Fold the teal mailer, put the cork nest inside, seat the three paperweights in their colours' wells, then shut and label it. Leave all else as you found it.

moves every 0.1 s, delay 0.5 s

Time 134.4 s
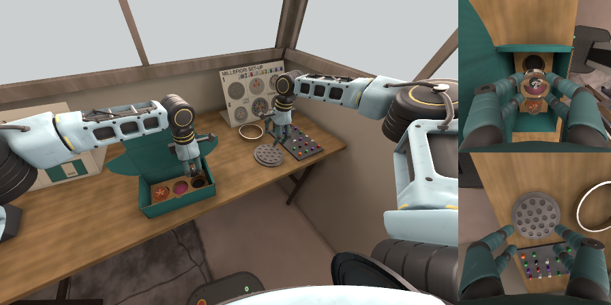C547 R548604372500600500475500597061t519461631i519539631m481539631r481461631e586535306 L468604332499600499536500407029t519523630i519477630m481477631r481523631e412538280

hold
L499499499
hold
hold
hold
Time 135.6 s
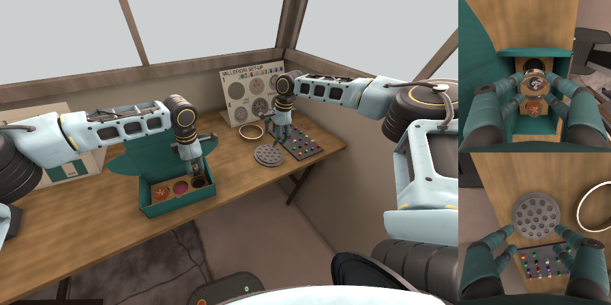C547 R548604373500600500475500597061t519461631i519539631m481539631r481461631e586535306 L469605333500600500536500407029t519523630i519477630m481477631r481523631e414539280

L499506498e502502501
hold
hold
hold
L499501499t499491497i500515495m500516494r500484494
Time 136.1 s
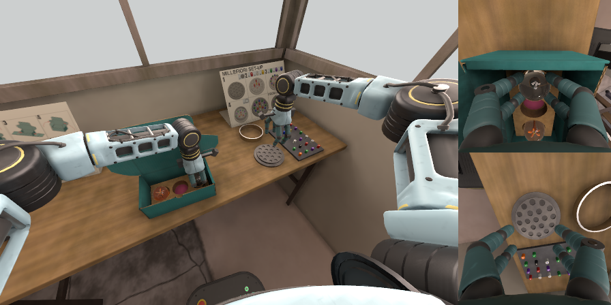C547 R548603372500600500475500597061t519461631i519539631m481539631r481461631e586535306 L469623333500600500536500407029t519523630i519477630m481477631r481523631e415547282

Lt500497500i500505499m500506499r500495499
Lt500501500i500499500m500499500r500501500
Lt500503500i500497500m500497500r500503500
Lt500505500i500495500m500495500r500505500
L500497498t500515500i500485500m500485500r500515500
L501478495t499516500i500483500m500485500r500517500
L501457491t499510500i500488500m500490500r500511500
L495444485t499502500i500496500r500503500
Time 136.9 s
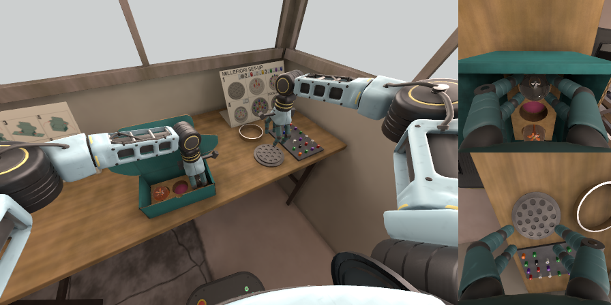C547 R548603373500600500475500597061t519461631i519539631m481539631r481461631e586535307 L469624333500600500536501407032t519524630i519476630m481476631r481525631e415548282

L487444480500500499500
L475456476501500495500e464478476
L466470473502501490500
L461481473504502484500
L459487473506502481500
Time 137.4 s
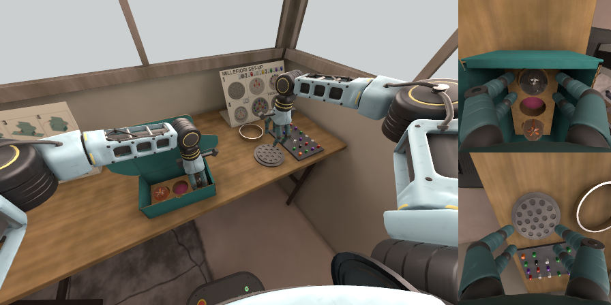C547 R548603372500600500475500597061t519461631i519539631m481539631r481461631e586535306 L469618332500600501536501407063t519540630i519461631m481462631r481540631e414545281

L459490474506502479500
L460490474506502478500
L461490474506502478500
L460489475507502478500
L460488477507503478500
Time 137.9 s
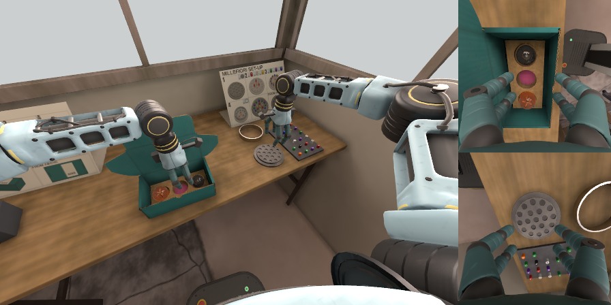C547 R548603373500600500475500597061t519461631i519539631m481539631r481461631e586535306 L459601323510599504535500406062t518539630i519461631m481461631r481539631e397537270

L460485479507503478500
L461482483507503478500
L461479486507502478500
L462477488507502478500
L462476489507502478500
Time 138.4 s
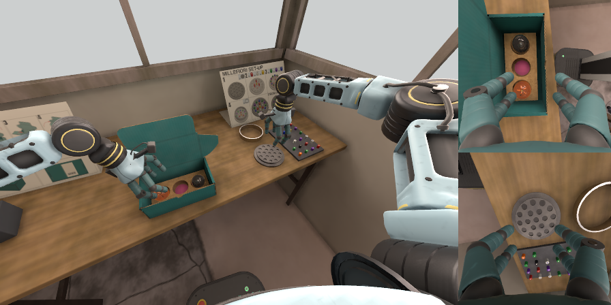C547 R548603373500600500475500597061t519461631i519539631m481539631r481461631e586535307 L444597313540591513532499405062t518539630i519461631m481461631r481539631e376545244

L463475489507503478500
L465477490507503479500
L475483493505502485500
hold
hold
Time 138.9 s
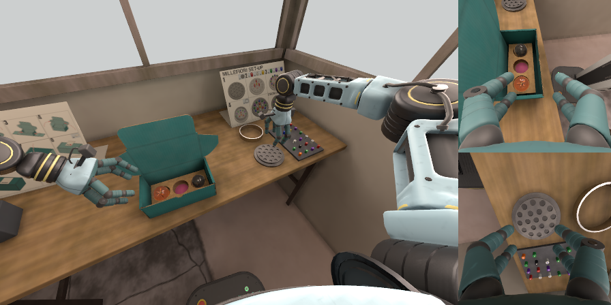C547 R548603373500600500475500597061t519461631i519539631m481539631r481461631e586535307 L428589306567572519528499404062t518539630i519461631m481461631r481539631e371550221

hold
hold
hold
hold
B503497506
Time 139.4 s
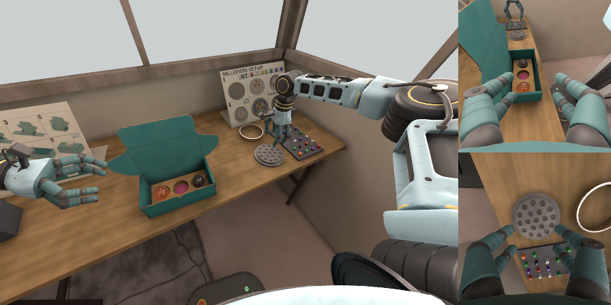C547 R548603373500600500475500597061t519461631i519539631m481539631r481461631e586535307 L415580303584550522525500403062t518539630i519461631m481461631r481539631e372551214

B507492517
B512487530
B517482541
B522477551
B527473561
B530470569
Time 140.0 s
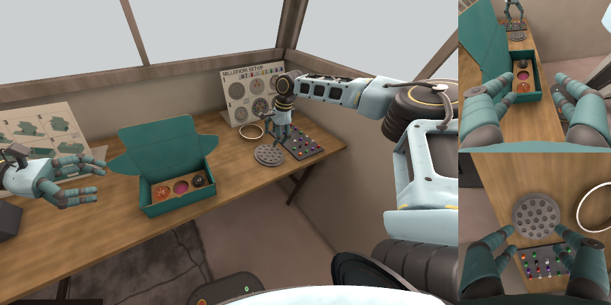C547 R548603373500600500475500597061t519461631i519539631m481539631r481461631e586536307 L415580303584550522525500403062t518539630i519461631m481461631r481539631e372551215

B533468574
B534467578
B535466581
B535466581
B535466578
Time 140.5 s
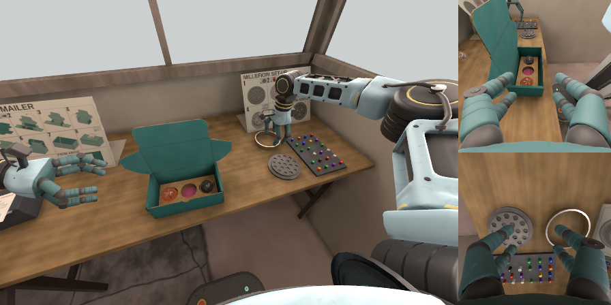C546 R548603373500600500475500597061t519461631i519539631m481539631r481461631e586536308 L415580304584550522525500403062t518539630i519461631m481461631r481539631e372551215

B533468574
B530471568
B526474560
B521478551
B517482540
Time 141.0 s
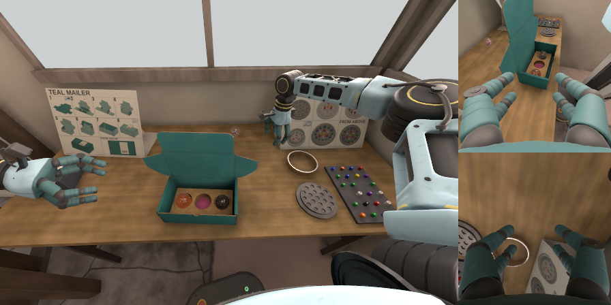C547 R548603373500600500475500597061t519461631i519539631m481539631r481461631e586536307 L415580303584550522525500403062t518539630i519461631m481461631r481539631e371551215

B512487528
B507493516
hold
hold
hold
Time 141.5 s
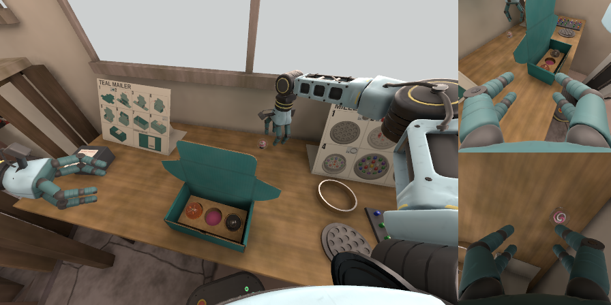C547 R548603372500600500475500597061t519461631i519539631m481539631r481461631e586535306 L415580303584550522525500403062t518539630i519461631m481461631r481539631e371551214

hold
hold
R504511511
R507521521
R508533524
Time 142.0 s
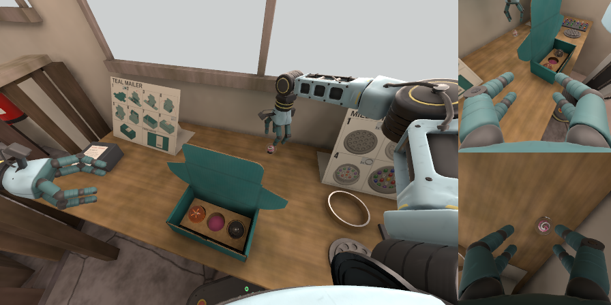C547 R548603373500600500475500597061t519461631i519539631m481539631r481461631e586535307 L415580303584550522525500403062t518539630i519461631m481461631r481539631e372551214

R506539519
R504540511
R503538504
R502532500
R501526499
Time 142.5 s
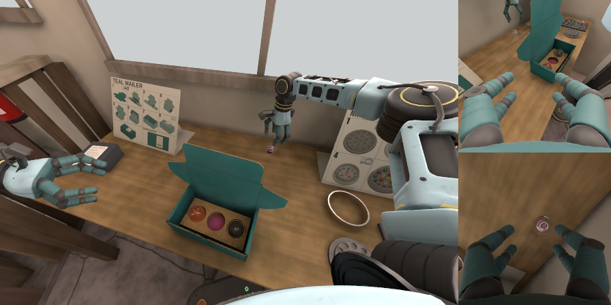C547 R549606376500600500475500597061t519461631i519539631m481539631r481461631e584537309 L415580303584550522525500403062t518539630i519461631m481461631r481539631e372551215

R500516499
R500508499
hold
hold
hold
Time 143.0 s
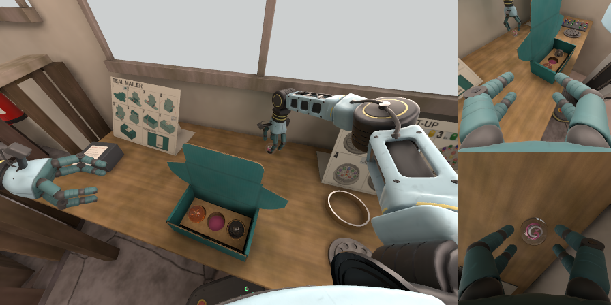C547 R551622381500600499475501597061t519461631i519539631m481539631r481461631e578547312 L415580303584550522525500403062t518539630i519461631m481461631r481539631e372551214

R500500499t500512500i500488500m500488500r500512500e496498501
R500501499
R500500499t500512500i500488500m500488500r500512500
R501499499t500512500i500488500m500488500r500513500
R501498499t500508500r500509500
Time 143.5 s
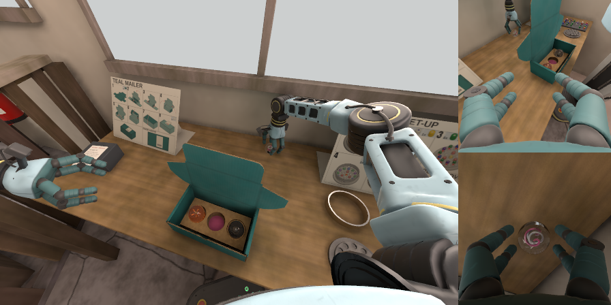C547 R551627381500600500475500597061t519461631i519539631m481539631r481461631e578549312 L415580303584550522525500403062t518539630i519461631m481461631r481539631e372551214

Rt500505499i500492498m500492498r500509498
Rt500510496i500483494m500482494r500517494
R501498499t500514494i500476490m500475490r500524490
R501493499m500477491
R501485499
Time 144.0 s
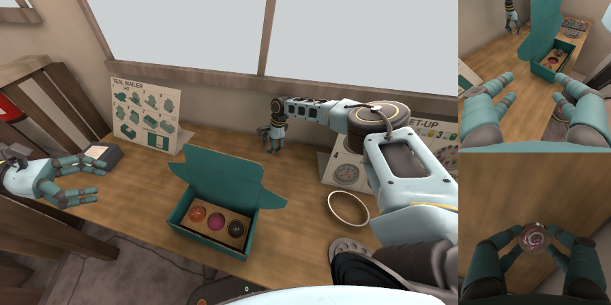C547 R551627381500600500475500597034t519475632i519526632m481526631r481474632e577548313 L415580303584550522525500403062t518539630i519461631m481461631r481539631e372551214

R500470499
R500455498i500479492
R500444499
R501444498e501476496
R501460499
R500478499
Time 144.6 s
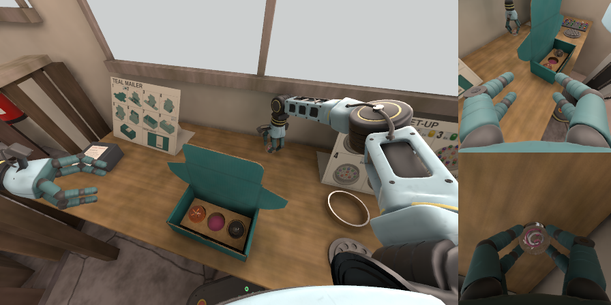C547 R551625381500600500475500597031t519477630i519524631m481524631r481476631e578547312 L415580303584550522525500403062t518539630i519461631m481461631r481539631e372551214

hold
hold
hold
hold
B498502497
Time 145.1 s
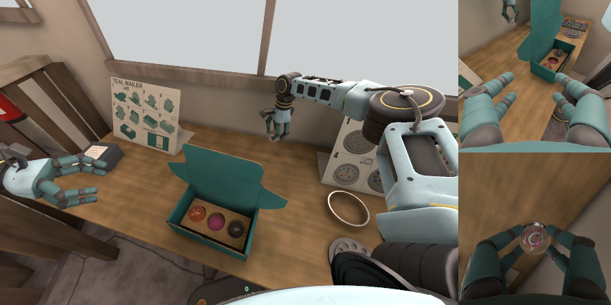C547 R551605381500600500475500597031t519477630i519524631m481524631r481476631e580539310 L415580303584550522525500403062t518539630i519461631m481461631r481539631e372551214

B493508489
B486517476
B479526463
B473534452
R498497496 B467541443
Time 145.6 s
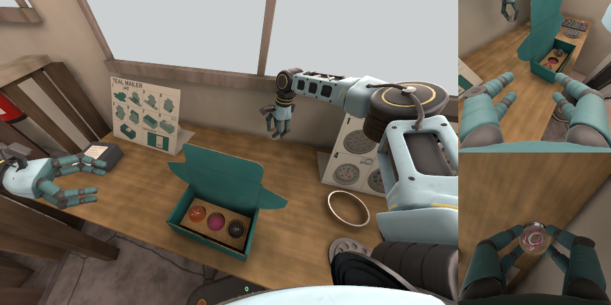C547 R551604381500600500475500597031t519477630i519524631m481524631r481476631e580538310 L415580303584550522525500403062t518539630i519461631m481461631r481539631e372551214

B463547435
B461552429
B460554425
B459554424
B459553426
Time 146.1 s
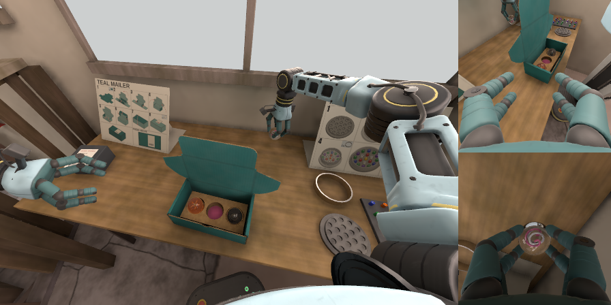C547 R551604381500600500475500597031t519477630i519524631m481524631r481476631e579538314 L415580303584550522525500403062t518539630i519461631m481461631r481539631e373551213

B461551430
B465546437
B469539445
B475532455
B481524466
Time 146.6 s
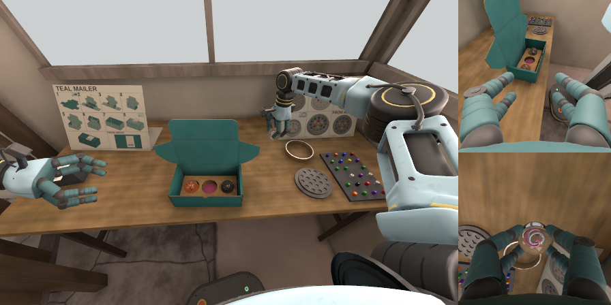C547 R551604381500600500475500597031t519477630i519524631m481524631r481476631e579538316 L415580303584550522525500403062t518539630i519461631m481461631r481539631e374551214

B488514479
B495505492
hold
hold
hold
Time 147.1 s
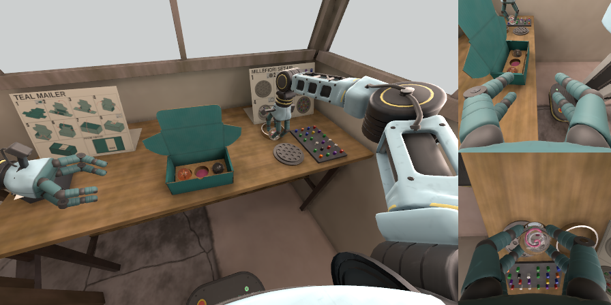C546 R551604382500600500475500597031t519477630i519524631m481524631r481476631e579538314 L415580304584550522525500403062t518539630i519461631m481461631r481539631e373551215

hold
hold
hold
hold
hold
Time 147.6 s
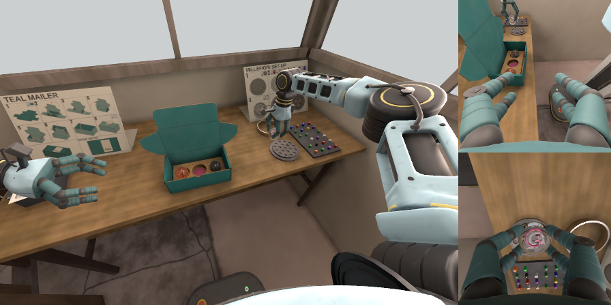C547 R551604381500600500475500597031t519477630i519524631m481524631r481476631e579538310 L415580303584550522525500403062t518539630i519461631m481461631r481539631e371551214

hold
hold
R485496482
R469494466
R456493453
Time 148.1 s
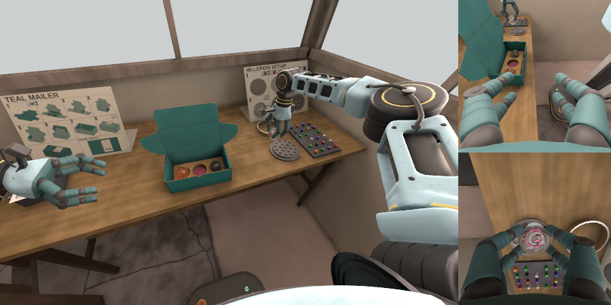C547 R551604381500600500475500597031t519477630i519524631m481524631r481476631e580538310 L415580303584550522525500403062t518539630i519461631m481461631r481539631e372551214

R453492449e507485493
R451493450t499512496i501478491m501478491r501522491e499485496
R449494453i501478491m501478491r501522491
R445496460i501478491m501478491r501523491
R441498468499501500500i501479492m501478491r501523491
R437500477i501479493m501478492r501523492e458495513
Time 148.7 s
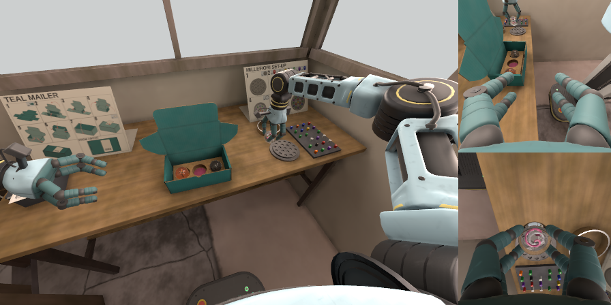C547 R543603373500600500475500597031t519477630i519524631m481524631r481476631e583535308 L415580303584550522525500403062t518539630i519461631m481461631r481539631e371551214

R434502484i501479493m501478492r501523492e451498513
R432503488i501479493m501478492r501523492e445501512
R431504490i501479492m501478492r501523491e442505509
R432504490e440508506
R432504490e438512502
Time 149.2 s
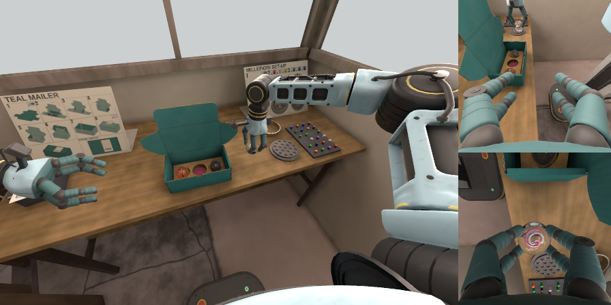C547 R520601355501600501475500597031t519476630i519523630m481524630r481475631e579530309 L415580303584550522525500403062t518539630i519461631m481461631r481539631e372551215

R432504490e437514497
R436504491e440516492
R455502493e456512492
R476500496
hold
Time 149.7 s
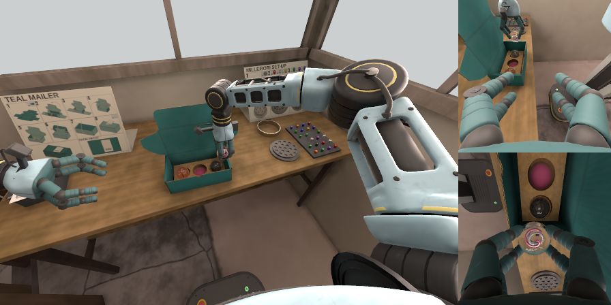C547 R492603350501600499476501597031t519476630i519523631m481524630r481475631e556531313 L415580303584550522525500403062t518539630i519461631m481461631r481539631e372551214

hold
R502499499
hold
hold
R501515499
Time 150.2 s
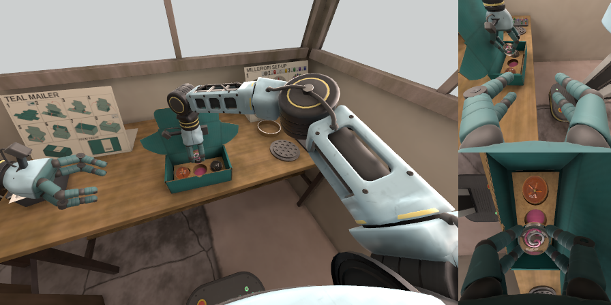C547 R469604348501600499476501597031t519476630i519523631m481524630r481475631e535536312 L416580303584550522525500403062t518539630i519461631m481461631r481539631e372551214

R502532499
R502545499
R502547500
R501537499i501479492m501478491r501523491e492519500
R501524499501500501500i501479492m501478491r501523491
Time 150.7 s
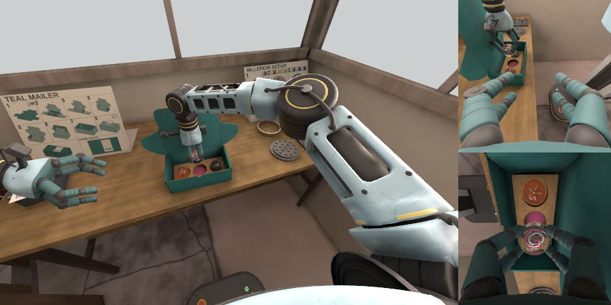C547 R468604348501600500476500597031t519476630i519523631m481524630r481475631e535536312 L416580303584550522525500403062t518539630i519461631m481461631r481539631e372551214

R501512498i501479492m501478491r501523491
R502506499t499512497i501479492m501478492r501523492
Ri501479492m501478492r501523492
Ri501479492m501478492r501523492
R501499499i501479492m501478491r501523491
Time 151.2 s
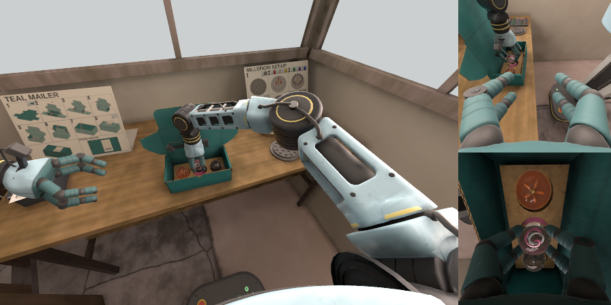C547 R468621348501600499476501597031t519476630i519523631m481524630r481475631e533544312 L416580303584550522525500403062t518539630i519461631m481461631r481539631e372551214

Ri501479492m501478491r501523491
Ri501479492m501478492r501523491
Ri501479492m501478492r501523491
Ri501479492m501478492r501523491
Ri501479492m501478492r501523491
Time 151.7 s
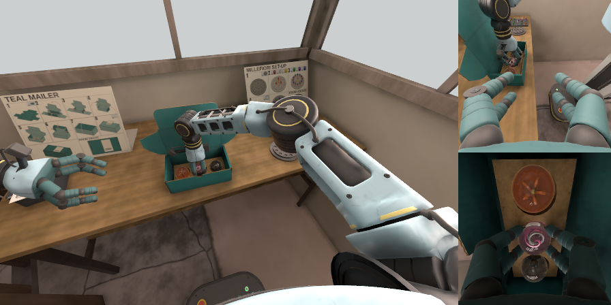C547 R468624348500600500476500597031t518476630i519523630m481524630r481475631e533546313 L416580303584550522525500403062t518539630i519461631m481461631r481539631e372551214

R502498499
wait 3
R501500499t500510497i501484494m501483494r501518494 L507493519501500498500t500493500i500506500m500506500r500494500
Rt500503500i500495499m500494499r500506499 L514487539501500496500t500487500i500512500m500512500r500488500
Rt500499500i500501500m500501500r500499500 L519482555502500495500i500512500m500512500r500488500
R502499500t500497500i500503500m500503500r500497500 L520480560502500495500t500490500i500512500m500512500r500488500
Rt500495500i500505500m500505500r500495500 L521479560502500495500i500509499m500509499r500491499
R502494498t500486500i500515500m500514500r500487500 L521479559502500495500t500497501i500503500m500504500r500496500
R502477495t500487500i500513500m500512500 L521479559503499495500t500494499i500510498m500510498r500489498e523509561
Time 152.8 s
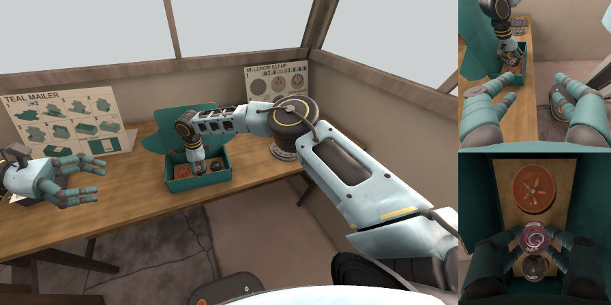C547 R468624348500600500476500597031t519476630i519523630m481524630r481475631e533546313 L416579305584550522525500403060t518537630i519461631m481462631r481538631e372551216

R505457492t500491500r500492500 L519480560503499494500t500486496i500521493m500521493r500479493e530515563
R513444490t500498500i500504500 L515483561503499494500t500501501i500500501m500499501r500501501e539516565
R524443490 L510486558502499494500t500505502m500493502r500507502e547509564
R537454492499500502500 L507492541t500508502
R548466495497500505500
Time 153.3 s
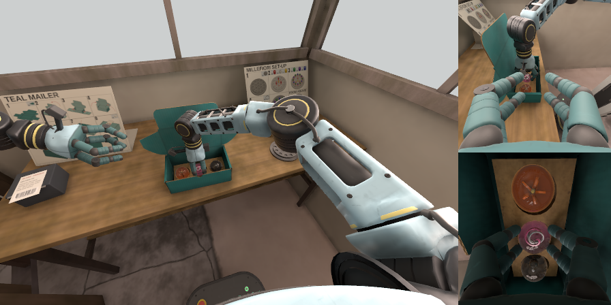C547 R468624348500600500476500597044t519469631i519530631m481530631r481469631e533545313 L424572329588543521523500403031t518523631i519476630m481477631r481523631e376552240

R551477497496500510500e566489500
R550483497495500516500e572499497
R547486498494500520500e574506492 L501499499
R546488499493500522500e573514487
R546488500493500522500
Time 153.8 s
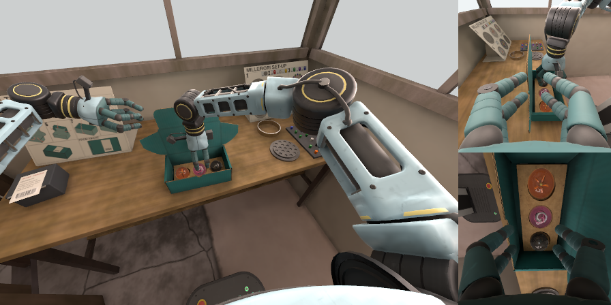C547 R475605344499600501476499597062t519461631i519539631m481539631r481462631e544532313 L429565353591535521523501403026t518522631i519480631m481479631r481520631e391556266

R546488500493500522500
R542484503494500523500
R536480508494500523500
R523474516494500523500
R509471522494500522500
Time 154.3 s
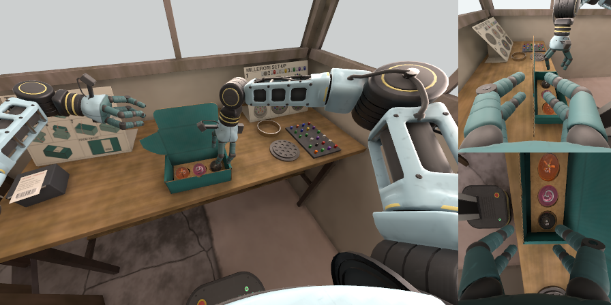C547 R494597344476597495476499597062t519461631i519539631m481539631r481462631e574531310 L429565355591534523524501403029t518523631i519478631m481477631r481523631e392556267

R497470526494500522500
R490470527494500523500
R487469527494500523500
R486469526494500523500
R485470527495500523500e477520517
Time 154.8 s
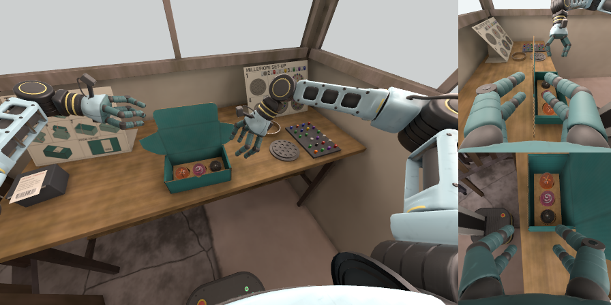C547 R509589346446583488476499597062t519461631i519539631m481539631r481462631e596540301 L429564355591535523524501403029t518523631i519477631m481477631r481523631e392556267

R485471528495500523500e473525518
R485475533495500520500e463525520 Le502499502
R485479536496501516500e454519520
R488487527497501511500
hold
